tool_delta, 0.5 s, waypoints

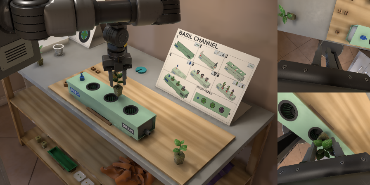R -83 712 1084, 0 100 0, 98 0 21, 41. L -434 628 1339, 0 100 0, 71 0 -70, 13. Base. Camera 1682, 0 57 82, 100 0 0

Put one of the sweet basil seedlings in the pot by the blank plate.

R606403499501501506499 L500499500 B500500500
